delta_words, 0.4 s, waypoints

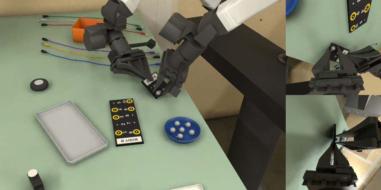R 37 529 782, 47 49 -73, 40 -86 -32, 5. L 65 537 731, -40 86 32, -89 -45 7, 26. Camera 563, 2 60 80, 100 -3 0

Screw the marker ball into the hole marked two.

R right 0 tipaway 0 close 5 L right 1 down 1 away 1 tipaway 19 ccw 40 tipright 15
